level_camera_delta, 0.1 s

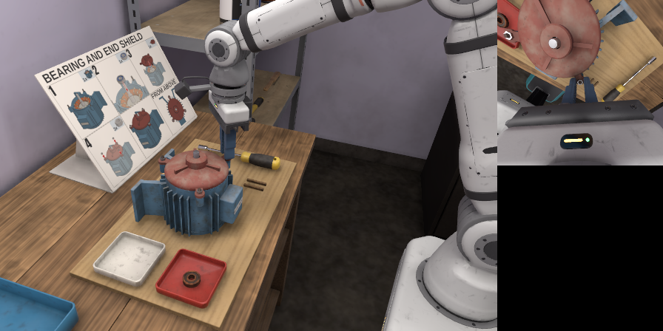R -21 449 691, 1 100 0, -36 1 93, 14. Camera 602, 3 57 82, 100 -5 0

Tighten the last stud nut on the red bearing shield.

R500500500499439500500
